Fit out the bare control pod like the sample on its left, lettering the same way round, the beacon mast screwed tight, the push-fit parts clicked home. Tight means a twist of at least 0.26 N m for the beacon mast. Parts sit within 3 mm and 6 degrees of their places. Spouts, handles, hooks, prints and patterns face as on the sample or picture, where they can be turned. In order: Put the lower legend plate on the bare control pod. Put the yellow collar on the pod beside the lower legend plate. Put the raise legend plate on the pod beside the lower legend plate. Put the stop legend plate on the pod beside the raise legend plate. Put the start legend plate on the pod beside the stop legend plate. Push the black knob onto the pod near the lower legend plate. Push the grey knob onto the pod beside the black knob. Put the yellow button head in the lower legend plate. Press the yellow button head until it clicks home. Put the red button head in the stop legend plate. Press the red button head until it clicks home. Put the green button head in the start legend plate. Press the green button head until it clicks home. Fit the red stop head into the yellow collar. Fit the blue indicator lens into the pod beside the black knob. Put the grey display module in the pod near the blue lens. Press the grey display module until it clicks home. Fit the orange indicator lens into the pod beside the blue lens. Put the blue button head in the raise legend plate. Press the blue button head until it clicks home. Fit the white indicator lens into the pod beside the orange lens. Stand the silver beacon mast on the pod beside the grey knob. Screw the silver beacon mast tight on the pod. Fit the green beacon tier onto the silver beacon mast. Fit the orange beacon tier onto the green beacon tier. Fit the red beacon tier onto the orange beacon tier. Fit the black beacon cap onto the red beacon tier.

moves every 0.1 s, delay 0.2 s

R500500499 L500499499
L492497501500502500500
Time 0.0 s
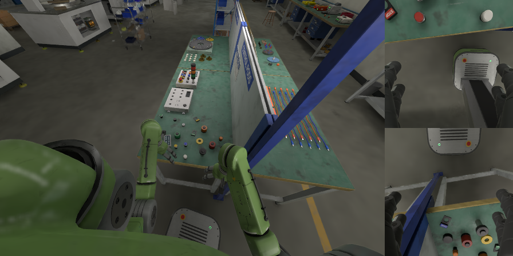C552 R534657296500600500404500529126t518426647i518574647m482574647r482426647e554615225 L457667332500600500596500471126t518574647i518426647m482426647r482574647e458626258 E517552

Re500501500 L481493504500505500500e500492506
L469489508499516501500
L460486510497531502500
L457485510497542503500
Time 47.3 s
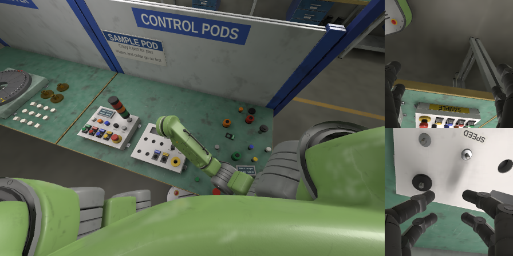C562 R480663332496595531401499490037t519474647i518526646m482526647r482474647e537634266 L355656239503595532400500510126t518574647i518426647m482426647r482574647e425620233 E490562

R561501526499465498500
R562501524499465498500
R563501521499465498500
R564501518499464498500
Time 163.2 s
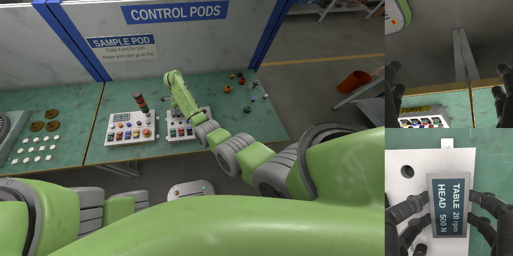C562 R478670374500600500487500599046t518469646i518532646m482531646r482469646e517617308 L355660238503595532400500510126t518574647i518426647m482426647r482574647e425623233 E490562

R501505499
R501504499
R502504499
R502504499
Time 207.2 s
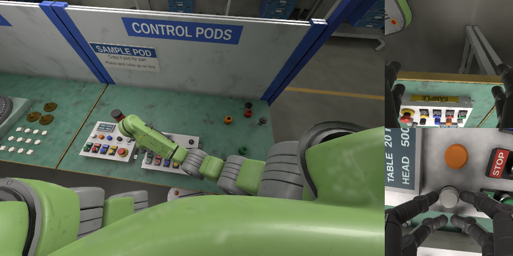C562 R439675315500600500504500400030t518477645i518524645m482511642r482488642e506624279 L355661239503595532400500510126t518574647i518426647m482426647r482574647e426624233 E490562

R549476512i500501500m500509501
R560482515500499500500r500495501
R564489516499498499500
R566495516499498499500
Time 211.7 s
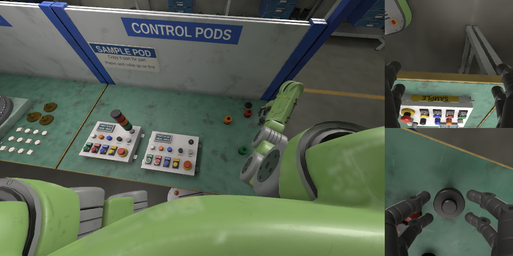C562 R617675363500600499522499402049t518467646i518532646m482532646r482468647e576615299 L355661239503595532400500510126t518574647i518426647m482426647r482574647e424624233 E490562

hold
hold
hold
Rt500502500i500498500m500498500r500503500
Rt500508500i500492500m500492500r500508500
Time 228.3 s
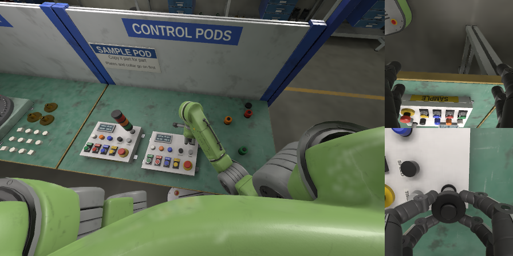C562 R500664324500600500520500598027t519479645i518522645m482520645r482479645e542629266 L355662239503595532400500510126t518574647i518426647m482426647r482574647e425625233 E490562

Rt499522491i501467484m501470486r501533485
Rt499521491i501468484m501471486r501532485
Rt499520491i501468485m501472487r501531485
R501497499i501469485m501472487r501531485
Ri501469485m501472487r501531485
Rt499522490i501466483m501469485r501533483
Rt499521491i501467484m501471486r501532485
Rt498522490i501466483m501469485r501533483
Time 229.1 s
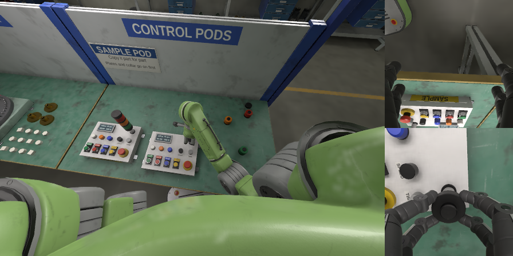C562 R499664324500600500521500598027t519478645i518522645m482520645r482479645e542629266 L355662239503595532400500510126t518574647i518426647m482426647r482574647e425625233 E490562

Rt499518493i501472488m501474489r501528488
R501496499500501500500t500506498i500490497m500491497r500510497
R501497499500502500500t500499500i500501500m500501500r500499500
R501497499500501501500t500499500
R501497499500497501500t500499500i500501500m500501500r500499500
R501498499500487500500t500499500i500501500m500501500r500499500
R501500499501475500500t500495500i500504500m500506500r500495500
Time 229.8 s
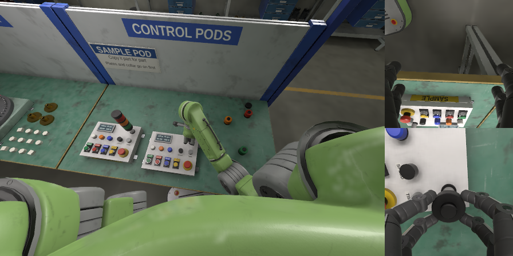C562 R499663324500600500523500597032t519476646i518524646m482523646r482476646e541628266 L355662239503595532400500510126t518574647i518426647m482426647r482574647e425625233 E490562

R501500499500459500500t499493500i500506500m500508500r500493500
R502500499500447500500i500505500m500508500
R502500499500442500500m500504500r500497500
R501500499501441500500m500501500
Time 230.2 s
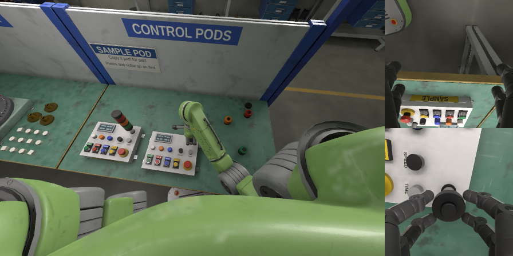C562 R499663324500600500488500599041t519471646i518528646m482528646r482472646e542627265 L355662239503595532400500510126t518574647i518426647m482426647r482574647e425625233 E490562

R501500499501440500500
R501500500500440500500
R501500500500441500500t500501501m500499501
R501499500500441500500
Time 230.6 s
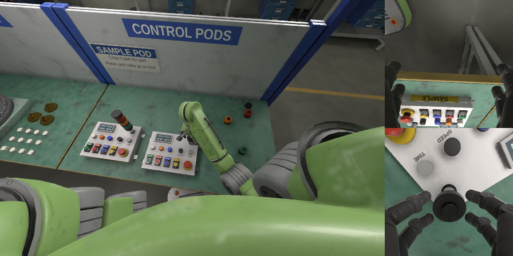C562 R499663324500600501418499557047t519468646i518531646m482532646r482469646e543624264 L355662239503595532400500510126t518574647i518426647m482426647r482574647e425625233 E490562

R501499499501441500500
R501500499501440500500
R501500499501440500500
R501499500500440500500
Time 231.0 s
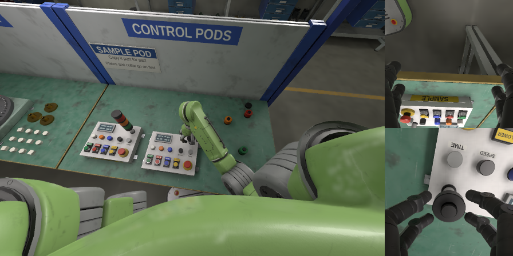C562 R499663324500600500403500476046t519469647i518531646m482531647r482469646e543620263 L355662239503595532400500510126t518574647i518426647m482426647r482574647e425625233 E490562

R501499500500441499500
R501499500500441500500
R502500499501440500500
R502500499501440500500e501497499
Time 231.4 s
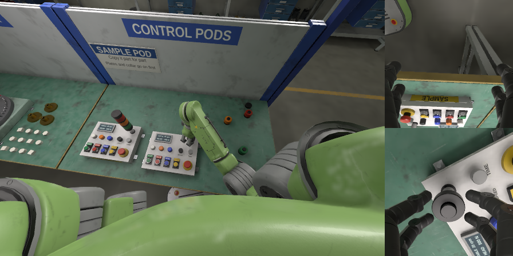C562 R499663324500600500455500411046t519469647i518531646m482531647r482469646e544616263 L355662239503595532400500510126t518574647i518426647m482426647r482574647e425625233 E490562

R501500499500440500500e500501500
R501500500500441500500
R501499500500441500500e500499500
R501500500501440500500e500502500
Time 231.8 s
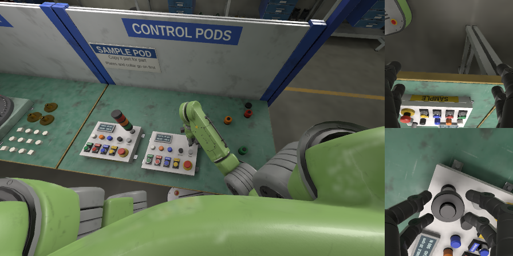C562 R499663324500600500538500407046t519469647i518531646m482531647r482469646e544614262 L355662239503595532400500510126t518574647i518426647m482426647r482574647e425625233 E490562

R501500500501440500500
R501499499500440500500e500501500 Le500499500
R501499499500440500500
R501500500500441500500
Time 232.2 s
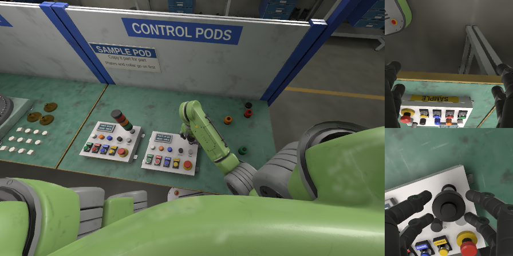C562 R499662324500600501595501467046t519469647i518531646m482531647r482469646e544613262 L355661239503595532400500510126t518574647i518426647m482426647r482574647e425625233 E490562

R501500500500441500500
R501499500500444500500
R501499499501464500500
R501499499501486500500
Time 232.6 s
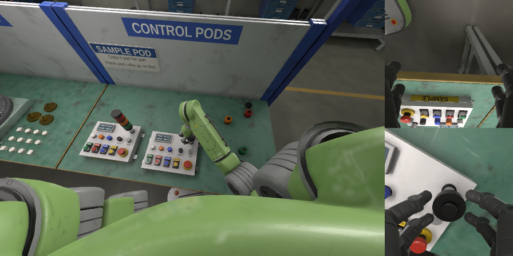C562 R499662324500600500587500550046t519469647i518531646m482531647r482469646e544610262 L355661239503595532400500510126t518574647i518426647m482426647r482574647e425624233 E490562

hold
R502500500
Rt500503500i500498501m500497500r500502501
Rt500509500i500492501m500491500r500508501
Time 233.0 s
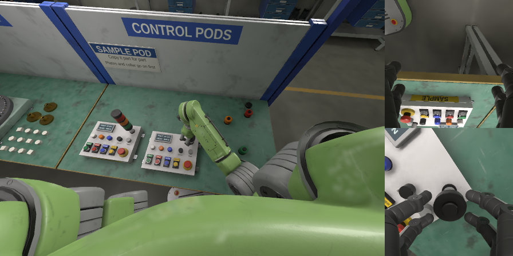C562 R499662324500600501566500575046t519469647i518531646m482531647r482469646e544609262 L355661239503595532400500510126t518574647i518426647m482426647r482574647e425624233 E490562

Rt500508500i500488500m500489500r500511500
Rt500509497i500486496m500486496r500513496
Rt500520492i500473488m500472488r500527489
Rt500528487i500463481m500463480r500535482
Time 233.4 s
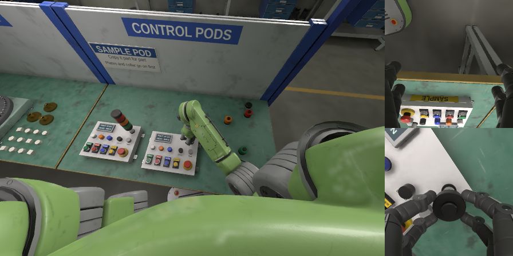C562 R499662324500600501567500575032t519476647i518524647m482523647r482477647e544609262 L355661239503595532400500510126t518574647i518426647m482426647r482574647e425624233 E490562

R501499499500502501500t500524490i500468485m500468485r500530486
R501498499500513501500r500530486e499506501
R501498500500527500500t499522491i500470486m500470486r500528487
R500498500500541500500t499521491i500471487m500471487r500527488
